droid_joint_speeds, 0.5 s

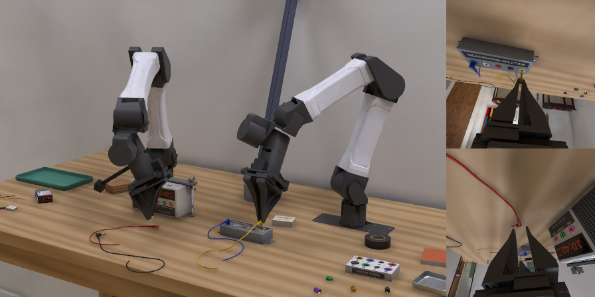R joints 25 18 104 57 62 -89, 356 -119 835, -18 43 -88, -92 -40 -1, 22. L joints 40 -19 139 32 113 34, 285 166 858, 58 1 -81, 1 100 1, 7. Camera 1723 988 1438, -81 -53 -24, -54 84 0

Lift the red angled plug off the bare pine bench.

[0.00, 0.00, 0.00, 0.00, 0.00, 0.00, 0.71, 0.00, 0.01, 0.03, -0.05, 0.00, 0.00, 1.00]
